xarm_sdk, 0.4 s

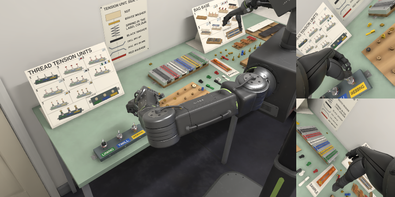R 441 -358 291, 0 0 -100, 100 0 0, 81, tips 13 -10 103, 18 89 104, 3 90 105, -11 90 102, -24 88 86. L 493 312 101, 0 0 -100, -99 13 0, 12, tips 12 -25 105, 20 -50 106, 5 -50 105, -8 -34 52, -18 -34 47. Base. Camera -157 873 933, 54 -53 -65, -72 -69 -4
right.set_servo_cartesian([441.3, -358.1, 291.1, -179.9, -0.1, 90.0])
right.set_gripper_position(850)
right.move_thumb(12.5, -10.4, 103.3)
right.move_index(17.7, 89.0, 104.3)
right.move_middle(3.3, 89.6, 105.3)
right.move_ring(-10.5, 89.9, 102.2)
right.move_little(-23.7, 87.8, 85.8)
left.set_servo_cartesian([493.1, 311.8, 101.0, -180.0, -0.1, -97.7])
left.set_gripper_position(130)
left.move_thumb(11.8, -25.4, 105.0)
left.move_index(20.3, -50.3, 106.1)
left.move_middle(4.8, -50.4, 104.8)
left.move_ring(-8.5, -34.5, 51.5)
left.move_little(-18.0, -33.6, 46.7)
base.move(0.0, 0.0, 0.0)

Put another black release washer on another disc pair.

right.set_servo_cartesian([441.4, -358.2, 291.1, -179.8, -0.1, 90.0])
left.set_servo_cartesian([503.3, 412.0, 104.1, -180.0, -0.1, -95.1])
left.set_gripper_position(0)
left.move_thumb(13.0, -32.0, 103.5)
left.move_index(19.4, -44.8, 104.6)
left.move_middle(4.7, -49.4, 104.4)
left.move_ring(-8.5, -34.6, 51.3)
left.move_little(-17.7, -33.6, 46.6)
base.move(0.1, 0.0, 0.0)
